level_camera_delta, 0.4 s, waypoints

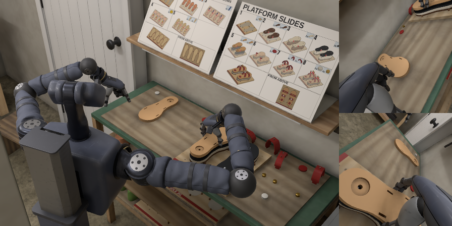R 164 1110 1334, 13 99 11, -65 0 76, 74, tips 15 2 125, 24 89 126, 6 94 125, -10 43 55, -22 42 50. L -248 1070 1546, 0 100 0, -96 0 -29, 63, tips 15 6 124, 15 -100 125, 6 -43 74, -10 -41 66, -22 -39 60. Base. Camera 1991, -1 59 81, 100 1 0

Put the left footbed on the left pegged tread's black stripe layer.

R500508500500500500485t500513500i500496500m500492501r499500501l500500500 L500500500500500500501t499501500i500500500m500500499r500500499l501500500 B500500499
